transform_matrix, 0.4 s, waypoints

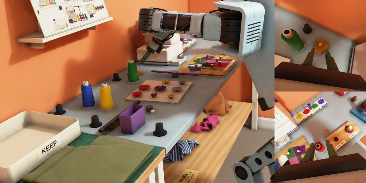R 559 -327 178, 65 0 -76, 0 -100 0, 36. L 664 221 85, 51 40 -76, 63 -78 1, 36. Base. Camera -744 1214 551, 78 -52 -35, -58 -81 -10
right matrix: 0.764 -0.004 0.645 0.559 -0.006 -1.000 0.000 -0.327 0.645 -0.004 -0.764 0.178; gripper: 0.036
left matrix: 0.589 0.627 0.510 0.664 0.480 -0.779 0.404 0.221 0.650 0.007 -0.760 0.085; gripper: 0.036
base: 0.000 0.000 0.000

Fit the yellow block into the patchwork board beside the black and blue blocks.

right matrix: 0.764 -0.004 0.646 0.559 -0.006 -1.000 0.001 -0.327 0.646 -0.005 -0.764 0.178
left matrix: 0.477 0.768 0.426 0.692 0.581 -0.640 0.503 0.231 0.659 0.008 -0.752 0.072
